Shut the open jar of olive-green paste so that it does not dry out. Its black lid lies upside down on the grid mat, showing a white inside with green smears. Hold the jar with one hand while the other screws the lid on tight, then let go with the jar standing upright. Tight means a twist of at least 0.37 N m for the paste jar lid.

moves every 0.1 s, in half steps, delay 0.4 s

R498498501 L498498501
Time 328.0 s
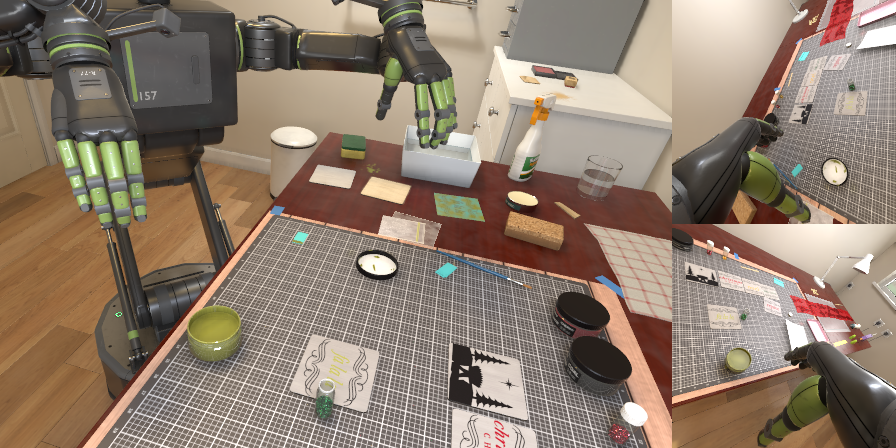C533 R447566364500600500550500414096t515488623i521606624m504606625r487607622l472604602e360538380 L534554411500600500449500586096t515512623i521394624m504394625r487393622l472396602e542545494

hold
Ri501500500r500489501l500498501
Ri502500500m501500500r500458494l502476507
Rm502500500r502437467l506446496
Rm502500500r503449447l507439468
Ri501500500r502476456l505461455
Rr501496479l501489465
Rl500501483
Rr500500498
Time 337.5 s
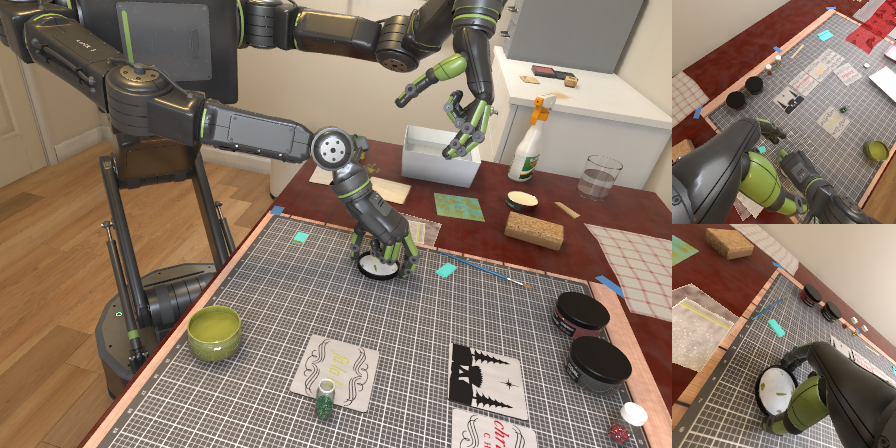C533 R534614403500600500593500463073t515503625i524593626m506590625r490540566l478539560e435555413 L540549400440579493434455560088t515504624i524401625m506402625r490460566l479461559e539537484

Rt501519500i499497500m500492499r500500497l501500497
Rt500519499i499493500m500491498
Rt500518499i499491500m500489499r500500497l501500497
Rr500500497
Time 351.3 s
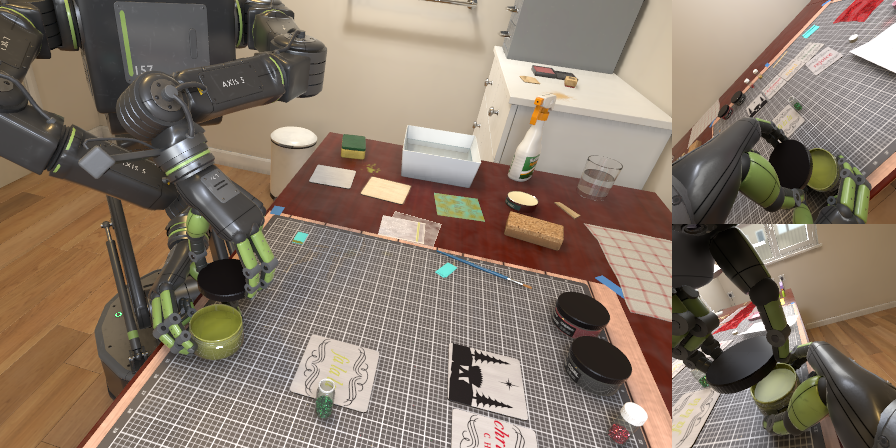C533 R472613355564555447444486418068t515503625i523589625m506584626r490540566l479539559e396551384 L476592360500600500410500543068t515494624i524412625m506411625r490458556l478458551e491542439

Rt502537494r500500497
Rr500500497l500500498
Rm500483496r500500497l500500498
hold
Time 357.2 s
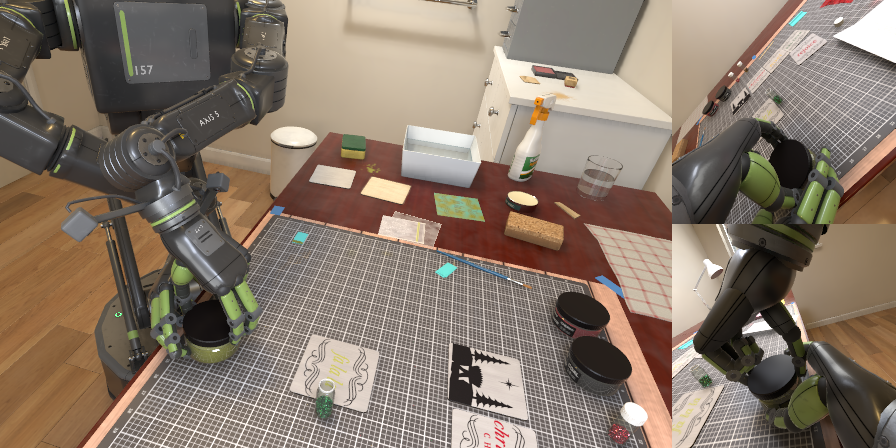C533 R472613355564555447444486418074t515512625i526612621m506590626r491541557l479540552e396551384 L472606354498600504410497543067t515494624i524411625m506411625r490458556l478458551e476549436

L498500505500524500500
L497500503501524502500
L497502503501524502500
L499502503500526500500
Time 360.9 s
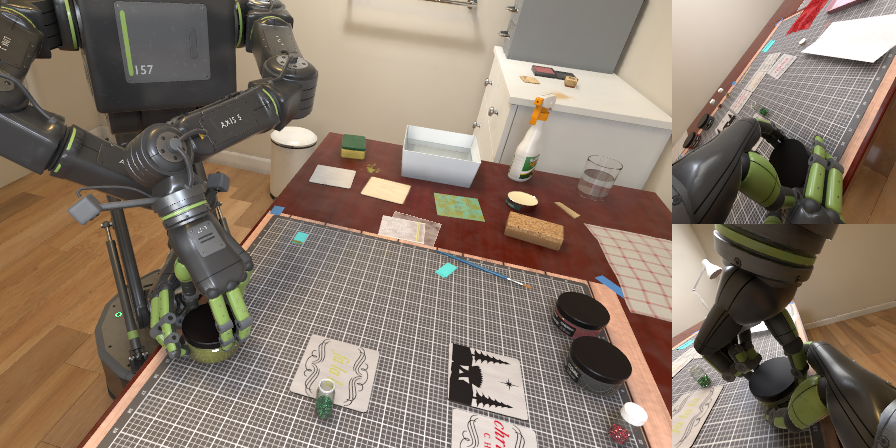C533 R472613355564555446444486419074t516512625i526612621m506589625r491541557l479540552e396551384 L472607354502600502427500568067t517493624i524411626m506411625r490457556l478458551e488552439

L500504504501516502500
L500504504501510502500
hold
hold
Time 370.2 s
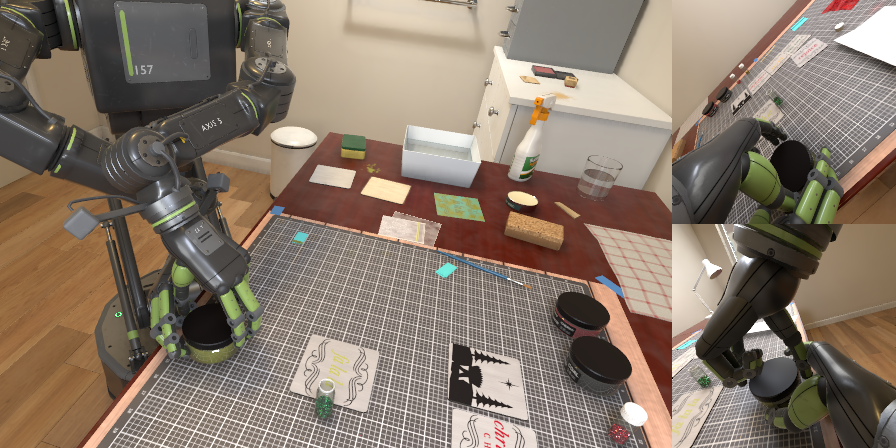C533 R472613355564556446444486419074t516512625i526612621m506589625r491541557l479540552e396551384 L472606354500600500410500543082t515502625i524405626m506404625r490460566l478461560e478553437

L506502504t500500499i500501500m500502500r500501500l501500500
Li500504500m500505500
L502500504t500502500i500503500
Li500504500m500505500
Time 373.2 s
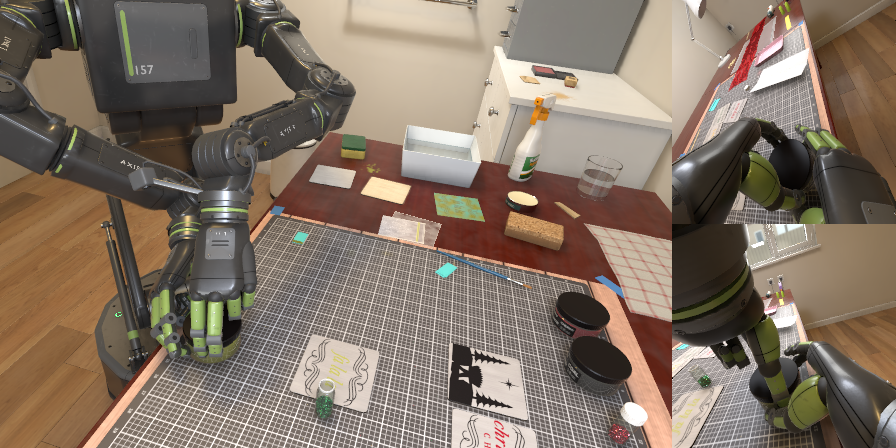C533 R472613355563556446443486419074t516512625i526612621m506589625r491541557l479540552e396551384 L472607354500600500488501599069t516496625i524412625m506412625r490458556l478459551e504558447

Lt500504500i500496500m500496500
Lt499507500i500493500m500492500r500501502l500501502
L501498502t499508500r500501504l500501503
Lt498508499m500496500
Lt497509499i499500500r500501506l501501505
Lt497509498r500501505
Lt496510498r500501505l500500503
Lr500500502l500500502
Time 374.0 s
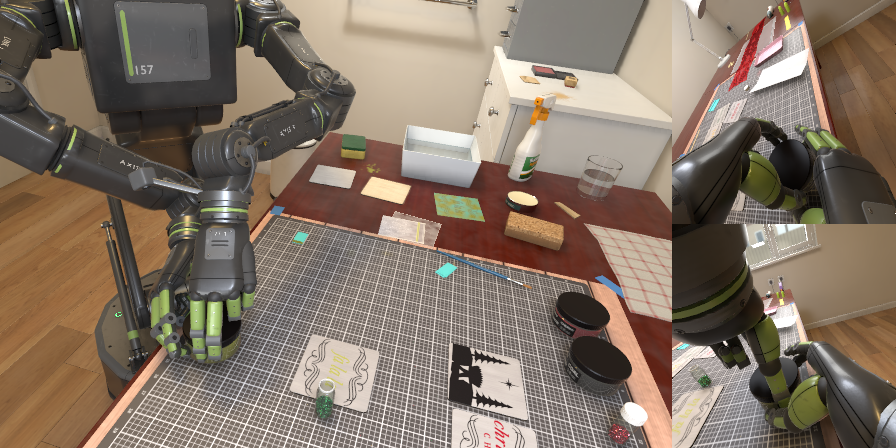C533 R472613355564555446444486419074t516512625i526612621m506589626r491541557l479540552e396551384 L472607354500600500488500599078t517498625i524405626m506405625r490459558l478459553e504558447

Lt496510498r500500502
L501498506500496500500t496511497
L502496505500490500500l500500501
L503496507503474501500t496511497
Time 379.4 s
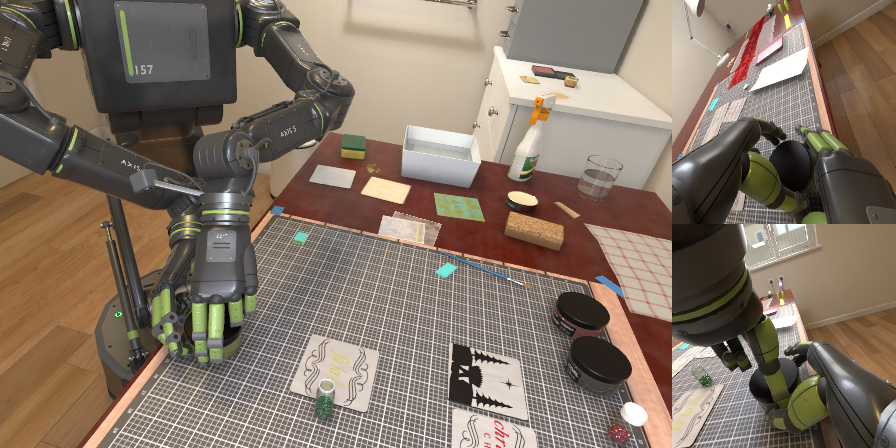C533 R472613356564555446444486418074t516511625i526612621m506589626r491541557l479540552e397551384 L473608353500600500487500599082t517501625i523404625m506404625r490460565l479461559e504558447

L500494500499416498500t499504499
L498502501499416498500t503495502
L499504503499428498500t504489503
L495502504500460500500t504489502
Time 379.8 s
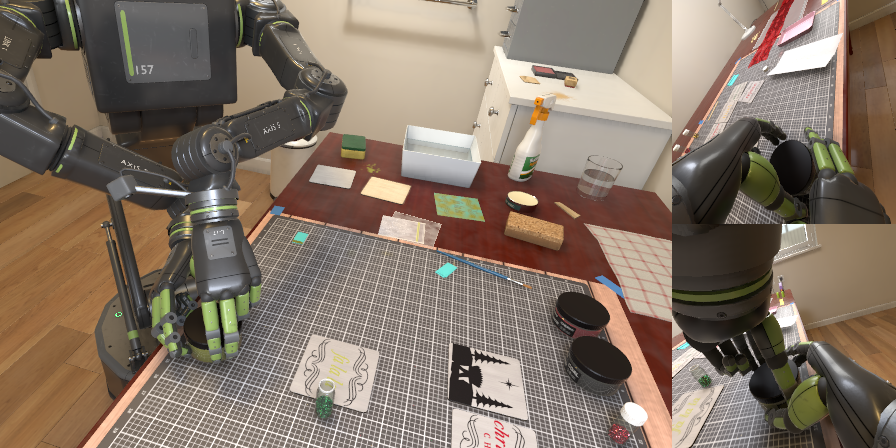C533 R472613355564555446444486419074t516511625i526612621m506589626r491541557l479540552e396551384 L473608354500600500454499589091t511510623i523404625m506404625r490460566l479461560e499556444

L500498504500486500500
hold
hold
Lt501493500i500508500m500509500
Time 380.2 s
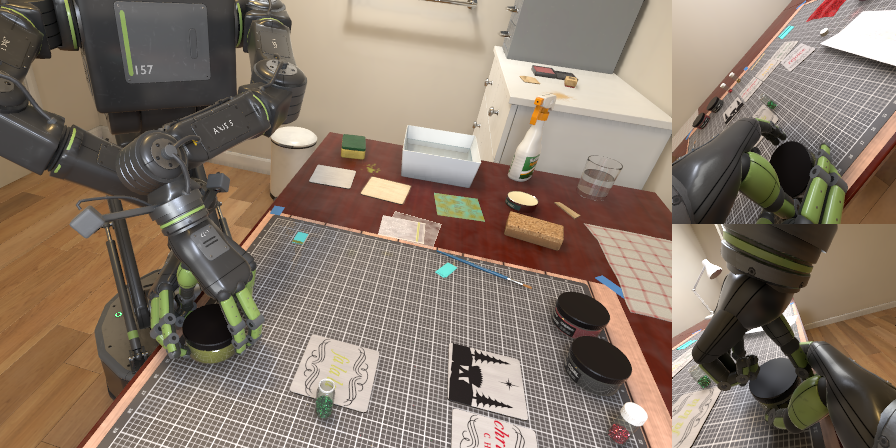C533 R472613355564555446444486419074t516511625i526612621m506589626r491541557l479540552e396551384 L473608353500600500413500549090t512509623i523404625m506404625r490460566l479461560e481554437

L500498504i500511500m500511500
L502498505t500496501i501500500m500500501
Lt500490501i500499501m500499500r500500498l500500499
Lt501478500i500504501m500504499r500500497l500500497
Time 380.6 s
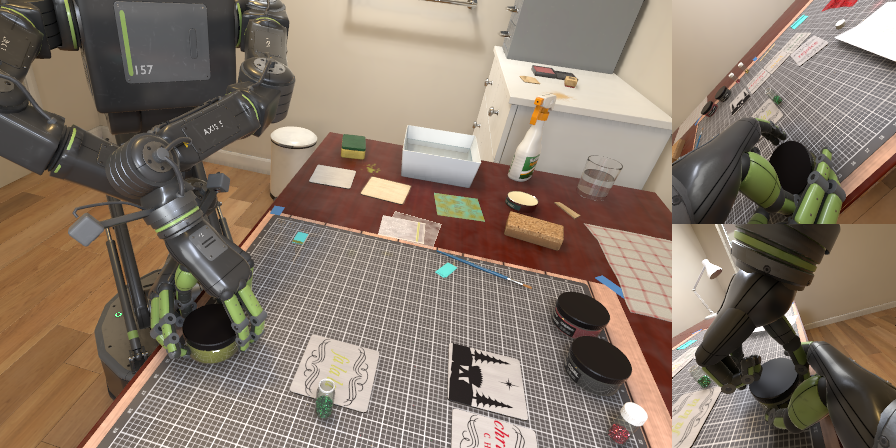C533 R472613355564555446444486419074t516511625i526612621m506589626r491541557l479540552e396551384 L473608354500600500410500543084t515503624i523404625m506404625r490460566l479461560e478553437

Lt502466498i499513501m500513498l501500497
L503500503500502500500r500500497
L505502502500514500500t502467496i499514499m500513498r500500497l501499498
L505504502499528498500l501500498
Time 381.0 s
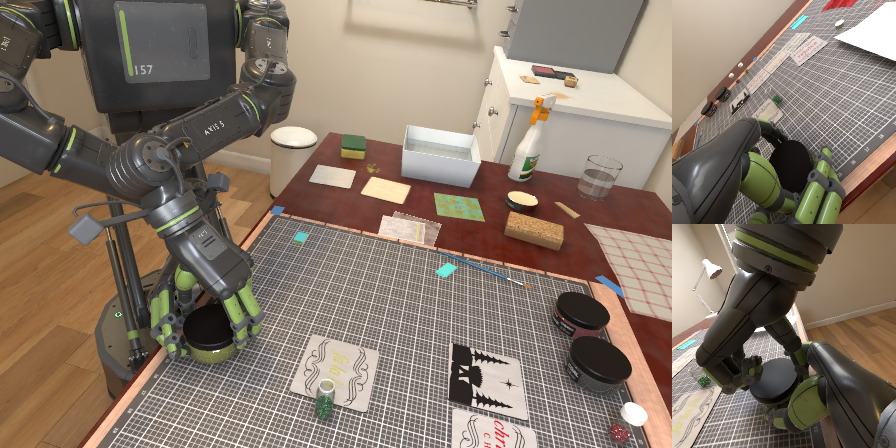C533 R472613355564555447444486419074t516511625i526612621m506589626r491541557l479540552e396551384 L473608354500600500410500543076t515500624i524408626m506409626r490460566l479461560e479554437

L505506502499546498500i499514499m500513498r500500497l500500498
L505506502500554500500l500500498
L505508502500546500500r500499497l500500498
L503508503500534500500
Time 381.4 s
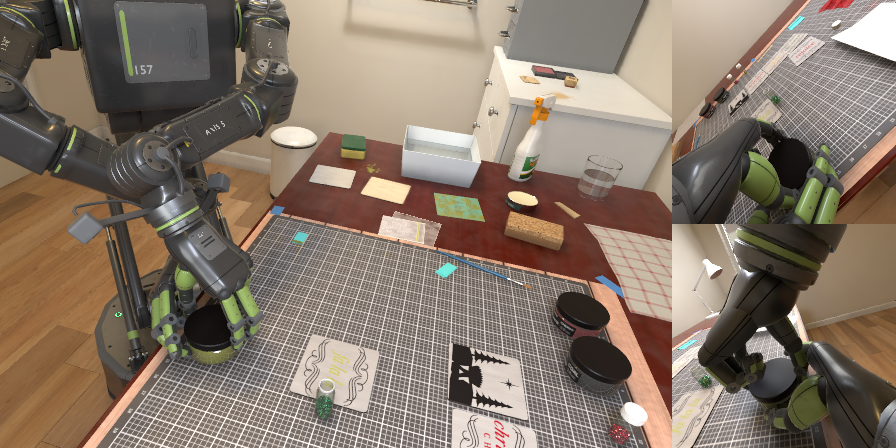C533 R472613355564555447444486418074t516511625i526612621m506589626r491541557l479540552e396551384 L473608354500600500412500547068t515495625i524411626m506412625r490460562l479460556e480554437

L503508503500528500500t500467496m500512499r500499498l500499498
L503508503500526500500
L503508503502526499500
L503510503502526499500r500499499l500499499
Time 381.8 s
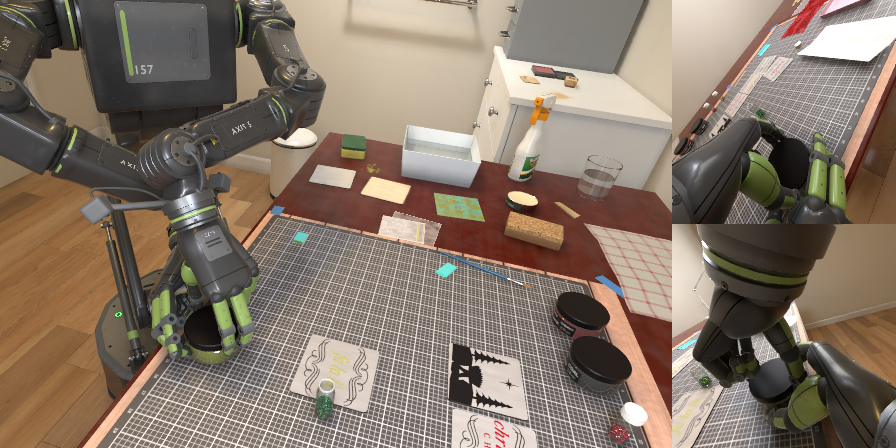C533 R472613355564555446444486419074t516512625i526612621m506589626r491541557l479540552e396551384 L473608354500600500432500573068t516495625i524412626m506413625r490460559l479460554e492556441

L503510503500528500500
L503510503500528500500
L502510504500526500500t497468496r500499499
L502510504500524500500
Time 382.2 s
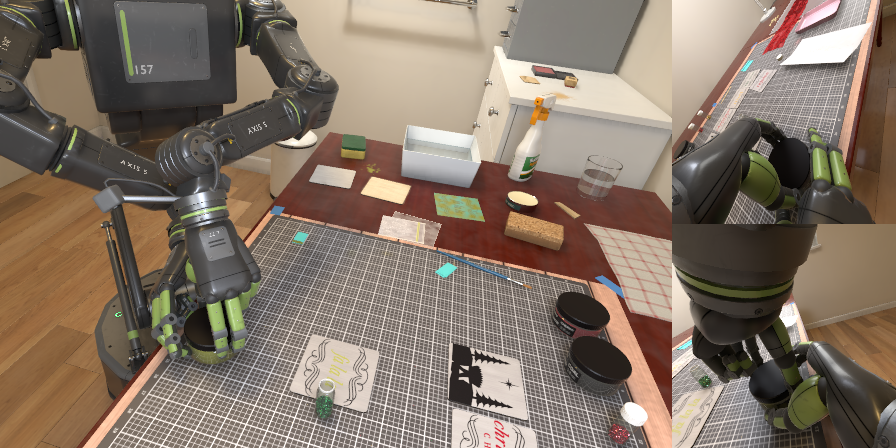C533 R472613355564555446444486419074t516512625i526612621m506589626r491541557l479540552e397551384 L473608354500600500448500585068t516495625i524411626m506413625r490459557l478459552e497556443

L502510504500520500500
L502510504500514500500t494469496i500514500m501511499r500499500
L502510504502512499500
L502510504502512499500t493470496i500513500
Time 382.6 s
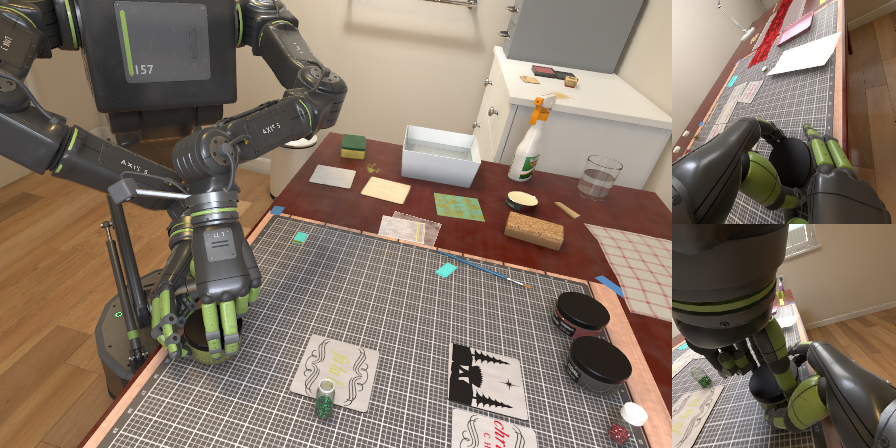C533 R472613355564555446443486419074t516512625i526612621m506589626r491541557l479540552e397551384 L473608354501600500464500593067t518495625i523411626m506413625r490458556l478458551e501557445

L502510504500510500500
L502510504500510500500t492471496m501510499
L502510504502512499500
L502512504502512499500t492472496i501513500
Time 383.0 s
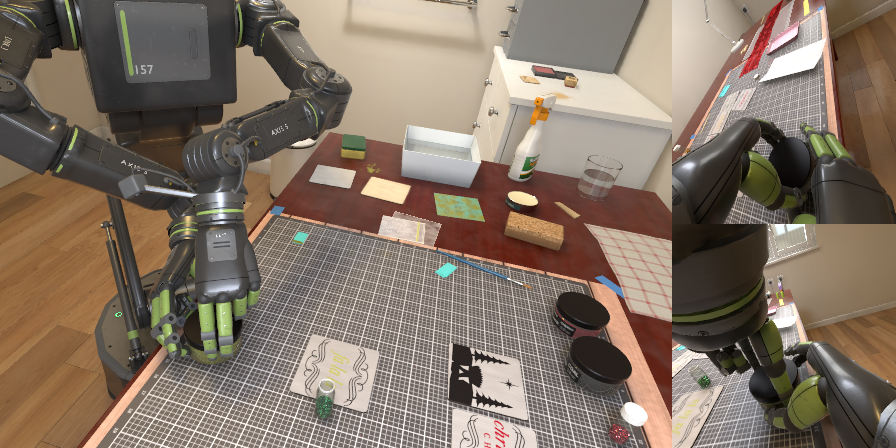C533 R472613355563555446443486419074t517512625i526612621m506589626r491541557l479540552e397551384 L473608354501600500474500597067t518494625i523411626m506413625r490457556l478458551e502557446

L502512504500510500500t491472496
R500498500500500500500 L501498502500500500500
hold
R498498501
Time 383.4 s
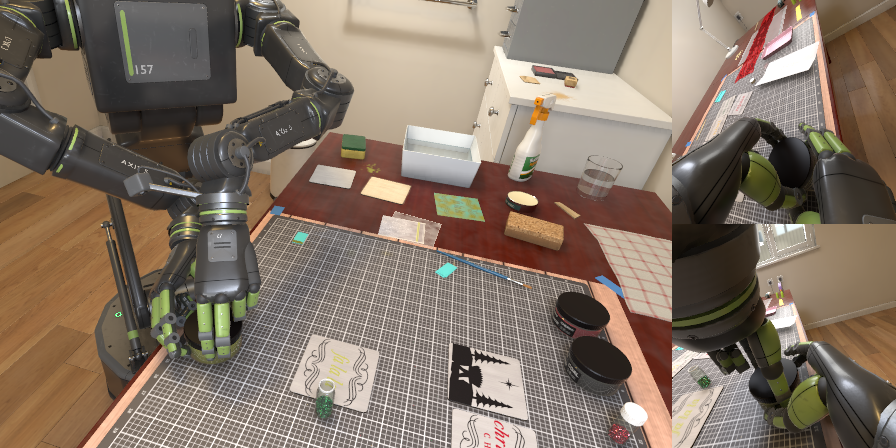C533 R472613355563555446443486419073t517512625i526612621m506588625r491541557l479540552e397551384 L473608354501600500480500598067t518494625i523411626m506413625r490457556l478458551e503557447

L499500503
hold
Lt494474497m501511499
L499502503500506500500
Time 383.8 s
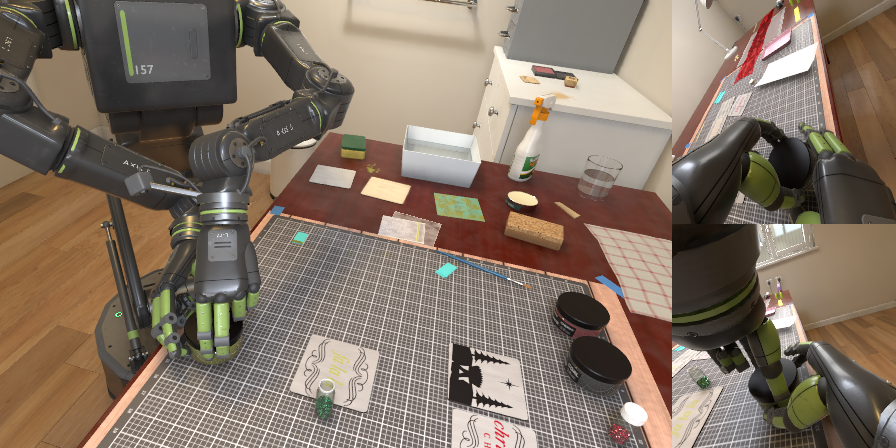C533 R472613355562555445442486420073t518512625i526612621m506588625r491541557l479540552e397551384 L473608354500600500480500598067t515494624i524411626m506412625r490457556l478458551e503557447

L501506502500510500500
R499498503 L502508504500512500500
L500508504502512499500
L500508504502510499500
L499510503
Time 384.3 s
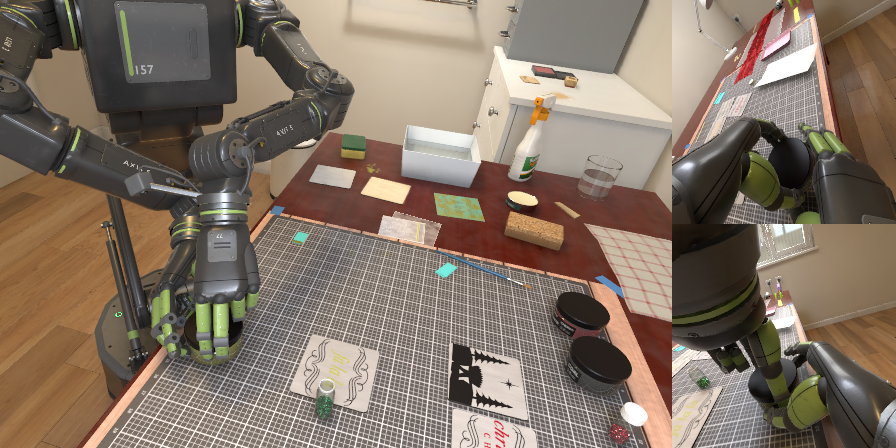C533 R472613355562555445442485420073t518512625i526612621m506588625r491541557l479540552e397551384 L473608354501600499482501598067t515494624i524411626m506412625r490457556l478458551e503557447

Lt492475497i500512500
hold
hold
L500498500500500500500
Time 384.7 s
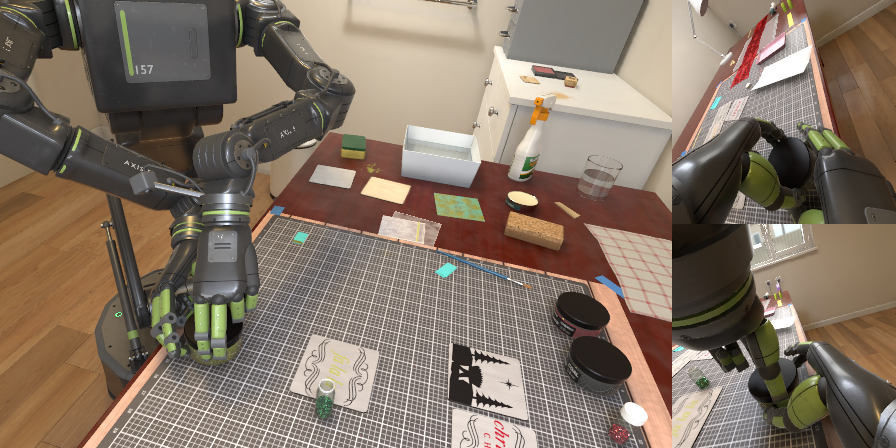C533 R472613355562555445442485420073t518512625i526612621m505588625r491541557l479540552e397551384 L473608354501600499486501599067t516494625i524411626m506412625r490457556l478458551e504558447

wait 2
L499500503
hold
L501498502500500500500
hold
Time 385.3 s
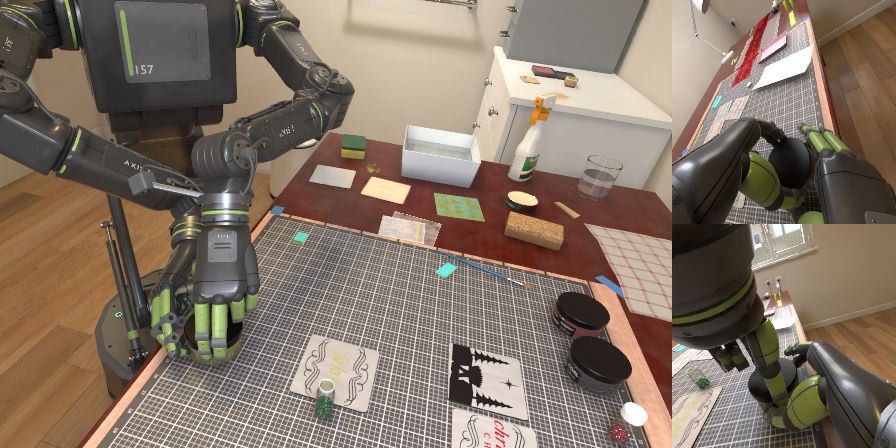C533 R472613355562555445442485420073t519512625i526612621m505588625r491541557l479540552e397551384 L473608353501600500484501599068t515494624i524411626m506412625r490457556l478458551e503558447

hold
hold
Rt498516498i500502499m500485498 Lt495484499i500507500m501506499
Rt500503500i500501500m500497500 Lt499497500i500501500m500501500
Rt500498500i500502500m500502500 Lt500502500i500498500m500498500
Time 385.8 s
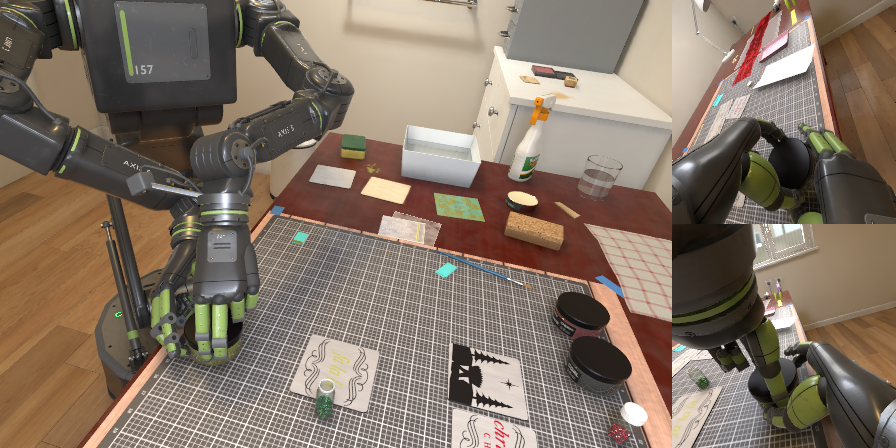C533 R472613355562555445442485420073t519512625i526612621m505588625r491541557l479540552e397551384 L473608353501600500483500599068t515494624i524411626m506412625r490457556l478458551e503558447

Rt500496500i500502499m500503500 Lt500504500i500496500m500497500
Rt499490499m500507500r500500501l500500501 Lt499508500i500492500m500492500r500501501l500501501
Rt498477498i499497502m501518500r500499502l500499503 Lt499510500i500491500m500491500r500502504l500500503
Rt497475496i498496502m501515500r500499506 Lt500510499i500496500r500501503l500501504
Rt497479494i498496502m501509500r500499504l500499506 Lt500507499r500501507l501503504
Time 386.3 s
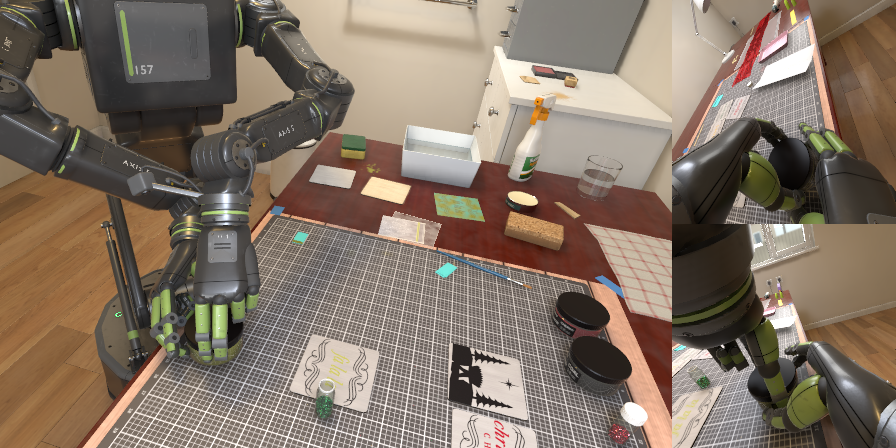C533 R472613355563556445443486419077t519510625i526614621m505590625r491541557l479540552e397551384 L474608353501600500484501599072t516496624i524409626m506411625r490457556l478458551e503558447

Rt497488494i499496502m500501500 Ll501502504
Rt498499500r500500502 Lt500499500l501501504
Rt502506503l500500502 Lt500497500r500500502
Rt503508504r500500502 Lt500496500r500500502
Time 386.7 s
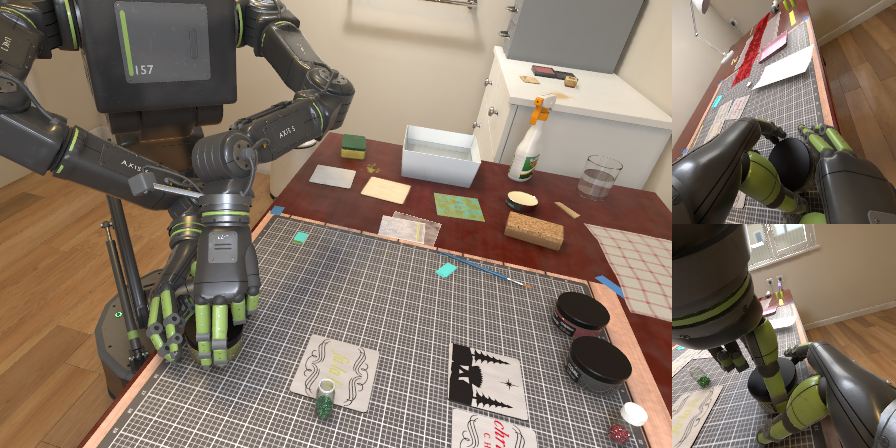C533 R472613355563556446443486419096t517486622i525610623m506607626r491540561l479539555e397551384 L474608353501600500484501599090t515506624i524401626m506402625r490459560l478459554e504558447

Rt500507502r499500502 Lt500498500l500500501
Rt499504501
Rr500500502
Rt497501500
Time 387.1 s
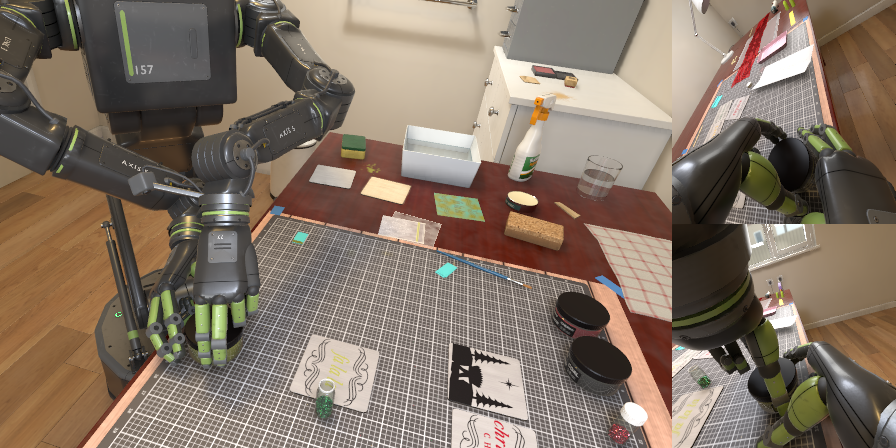C533 R472613355563555446443486419096t516483621i524606624m506607626r491540563l478539559e397551384 L474608353501600500485501599089t515506624i524402626m507401625r490459565l479461559e504558447

Rt498501500
Ri500499500
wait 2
L499494503500502500500
Rt498501500 L500484504500508500500
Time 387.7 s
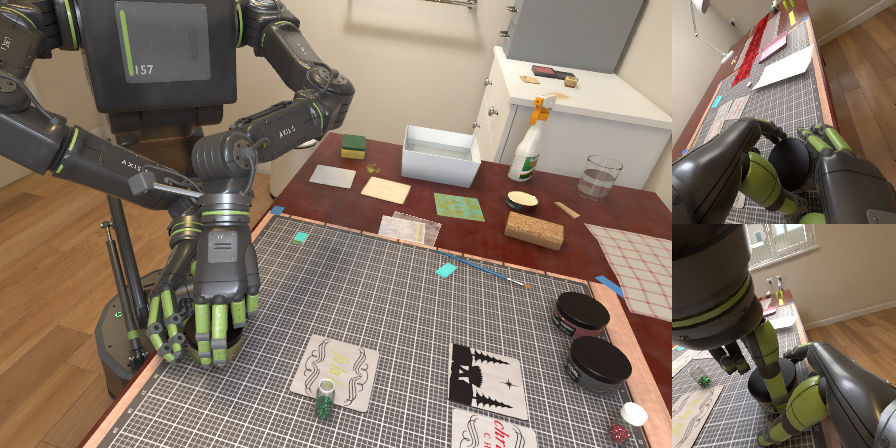C533 R472613355563555446443486419096t516488623i524605624m506607626r490540566l478539560e397551384 L474608353501600500485501599088t515505624i524402626m507401625r490459566l479461560e504558447

R495496504 L501468506
R487492510 L503446507
R478488519t498502500 L507434515
R468482526t500500501 L516436530
R463476530t501499500 L526442543
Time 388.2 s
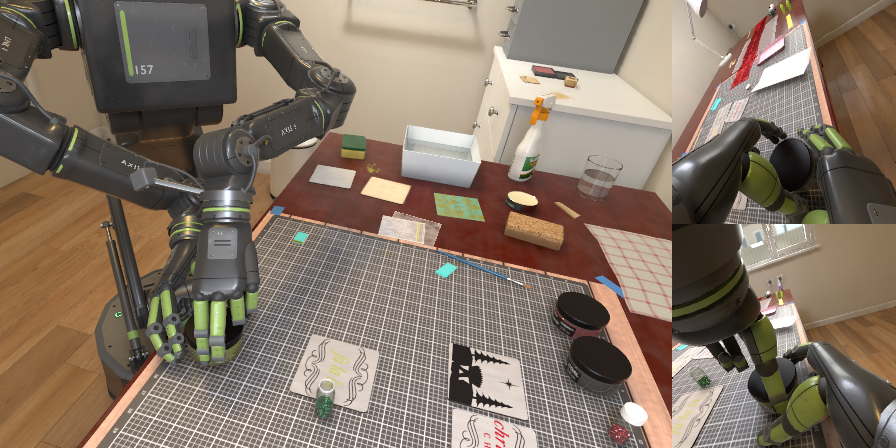C533 R472613355563555446443486419096t516488623i524605624m506607626r490540566l478539560e397551384 L474606354501600500488500599088t515505624i524402626m506401625r490459566l479461560e504557447

R467470528e488466492 L530446546
R468466526t501499500e493458494 L529450544e540476526
R469462525 L524456539e536474526
R469462523 L519462533e527482521
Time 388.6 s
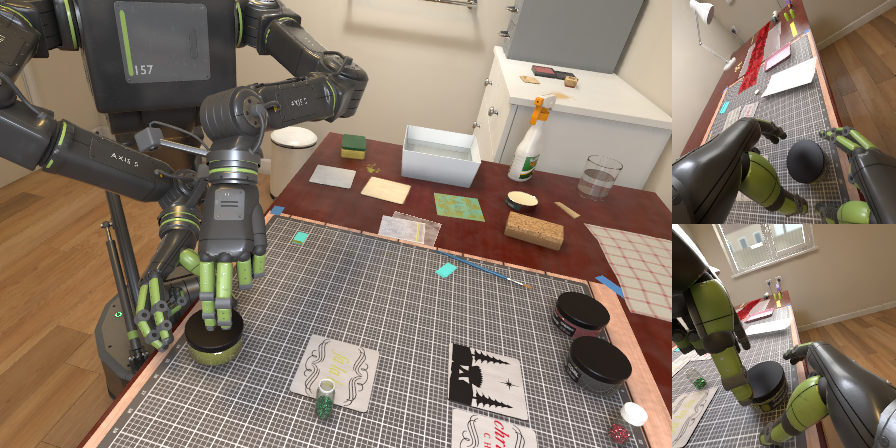C533 R466610359563556446443486419096t514489623i524605624m506607626r490540566l478539560e394549383 L476594358501600499488501599088t515505624i524402626m506401625r490459566l479461560e509552449

R474468520e495464498 L513474525e517490514
R479472516e503460501 L507482516e506496504
R486478513e500474500 L504490509e503498503
R491486509 L502496504e500500500
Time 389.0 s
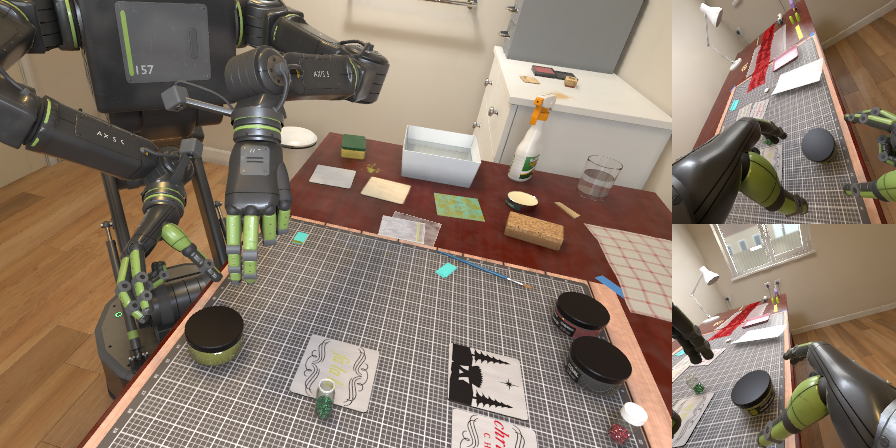C533 R459603365563556446443486419096t515487623i524605624m506607626r490540566l478539560e390542381 L482584367501600499488501599088t515505624i524402626m506401625r490459566l479461560e518547456

R494494505 Le500498500
hold
hold
hold
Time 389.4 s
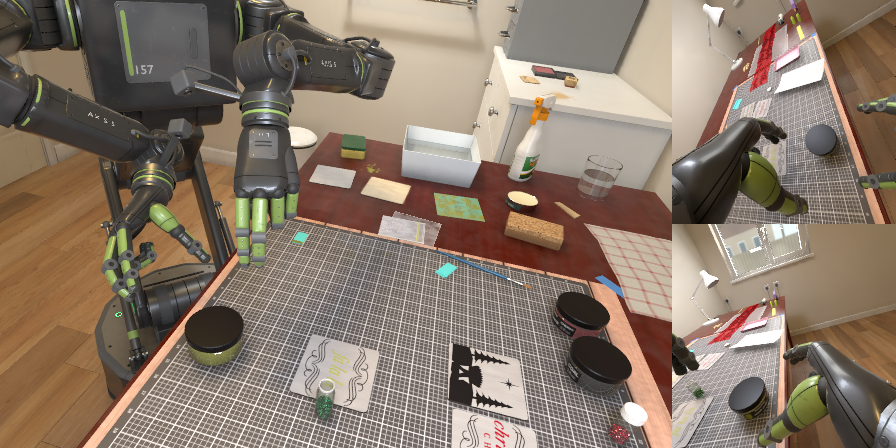C533 R455598368563556446443486419096t515488623i524605624m506607626r490540566l478539560e389535381 L483581369501600500488501599088t515505624i524402626m506401625r490459566l479461560e521546458

hold
hold
L498498501
hold
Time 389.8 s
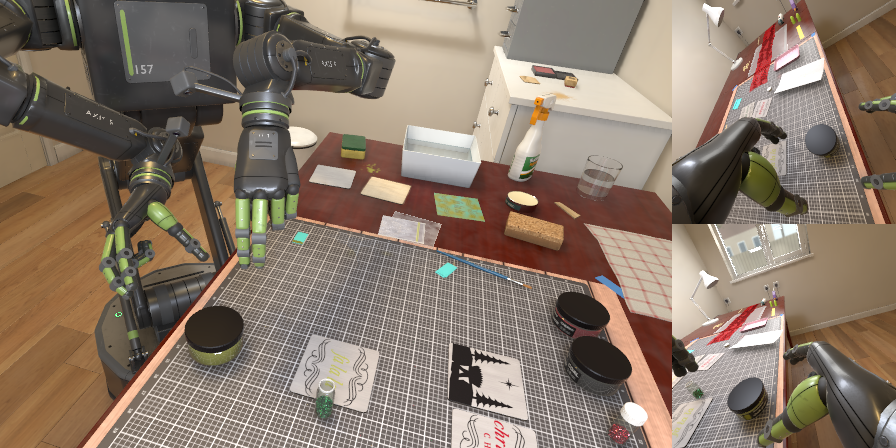C533 R454598368563556446443486419096t515488623i524605624m506607626r490540566l478539560e389535381 L483581369501600500488500599088t515505624i524402626m506401625r490459566l479461560e521546458

L498498501
hold
hold
hold
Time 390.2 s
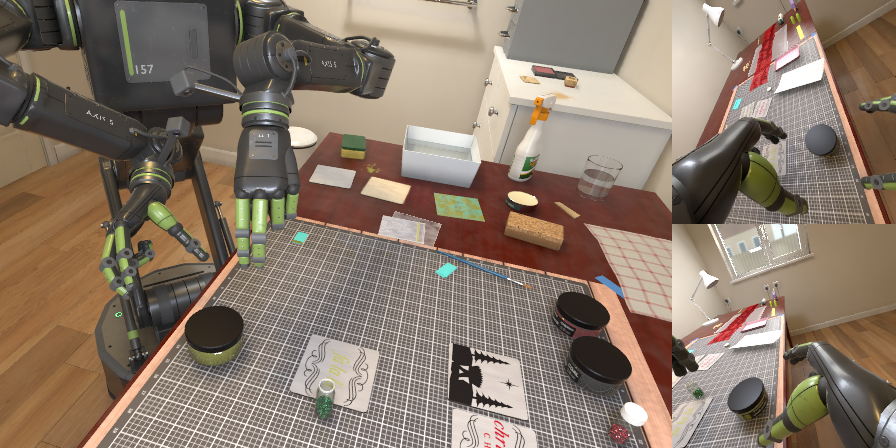C533 R454598368563556446443486419096t515488623i524605624m506607626r490540566l478539560e389535381 L483581369501600500488500599088t515505624i524402626m506401625r490459566l479461560e521546458

hold
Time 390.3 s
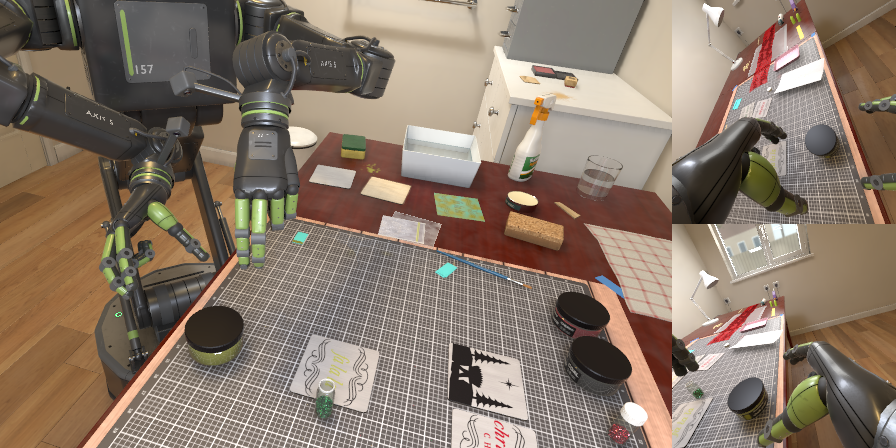C533 R454598368563556446443486419096t515488623i524605624m506607626r490540566l478539560e389535381 L483581369501600500488500599088t515505624i524402626m506401625r490459566l479461560e521546458

hold
hold
hold
hold
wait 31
done
